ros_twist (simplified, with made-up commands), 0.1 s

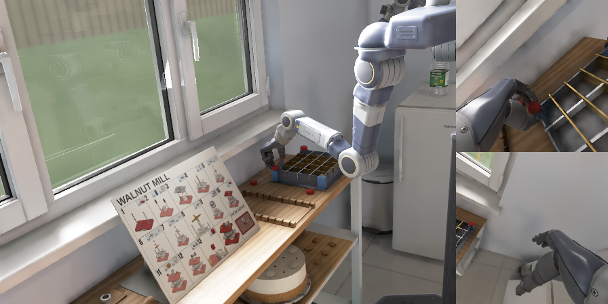R 457 -375 423, 0 0 -100, 100 0 0, 96, tips 15 -12 123, 21 106 124, 4 106 125, -13 107 122, -28 104 102. L 565 144 63, 1 -3 -100, -100 -8 -1, 21, tips 15 -27 124, 24 -63 125, 6 -63 124, -10 -43 56, -22 -42 51. Base. Camera -590 1290 706, 74 -59 -33, -65 -75 -10

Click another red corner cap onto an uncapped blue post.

right_twist: {linear: {x: -0.009, y: -0.001, z: 0.003}, angular: {x: 0.00, y: 0.00, z: 0.00}}
right_gripper: {position: 0.096}
right_thumb: {thumb_x: 0.000, thumb_y: 0.000, thumb_z: 0.000}
right_index: {index_x: 0.000, index_y: 0.000, index_z: 0.000}
right_middle: {middle_x: 0.000, middle_y: 0.000, middle_z: 0.000}
right_ring: {ring_x: 0.000, ring_y: 0.000, ring_z: 0.000}
right_little: {little_x: 0.000, little_y: 0.000, little_z: 0.000}
left_twist: {linear: {x: -0.004, y: 0.001, z: -0.019}, angular: {x: 0.00, y: 0.00, z: 0.00}}
left_gripper: {position: 0.006}
left_thumb: {thumb_x: 0.000, thumb_y: 0.000, thumb_z: 0.000}
left_index: {index_x: 0.000, index_y: 0.000, index_z: 0.000}
left_middle: {middle_x: 0.000, middle_y: 0.000, middle_z: 0.000}
left_ring: {ring_x: 0.000, ring_y: 0.000, ring_z: 0.000}
left_little: {little_x: 0.000, little_y: 0.000, little_z: 0.000}
cmd_vel: {linear: {x: 0.000, y: 0.000}, angular: {z: 0.00}}
